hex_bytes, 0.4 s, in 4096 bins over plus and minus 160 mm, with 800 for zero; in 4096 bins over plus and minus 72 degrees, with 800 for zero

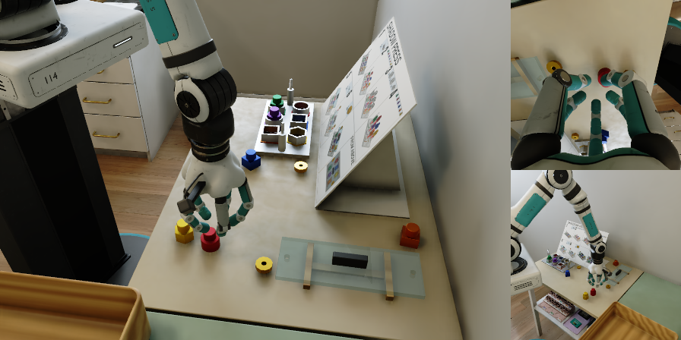R -74 554 556, 0 100 0, -30 0 95, 35, tips 0 -26 146, 24 -8 147, 15 20 146, -15 21 146, -24 -8 146. Base. Camera 1418, -1 62 78, 100 1 0

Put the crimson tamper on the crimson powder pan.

8A18C08698007F4981C69800800800800800800800800800800800800800800800800800800
